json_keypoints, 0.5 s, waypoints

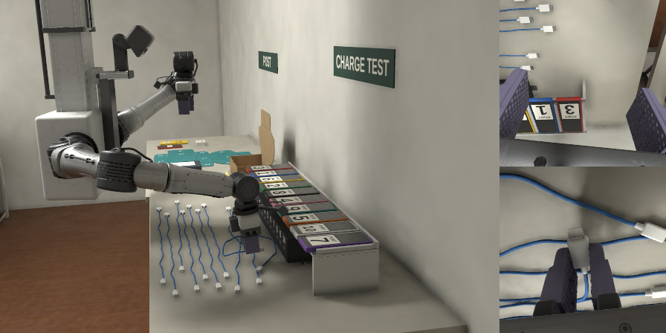R 591 -400 43, 10 3 -99, 22 -97 0, 16. L 330 207 347, 0 0 -100, 0 100 0, 94. Base. Camera 686 -1866 613, -6 97 -23, 100 5 -3
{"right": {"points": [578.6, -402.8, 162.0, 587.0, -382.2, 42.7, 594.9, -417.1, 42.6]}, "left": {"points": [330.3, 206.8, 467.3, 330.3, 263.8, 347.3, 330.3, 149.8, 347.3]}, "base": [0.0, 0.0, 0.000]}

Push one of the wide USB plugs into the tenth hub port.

{"right": {"points": [603.8, -396.8, 161.9, 614.0, -383.8, 42.7, 618.5, -403.3, 42.6]}, "left": {"points": [330.3, 206.8, 467.3, 330.2, 263.7, 347.2, 330.3, 149.7, 347.3]}}
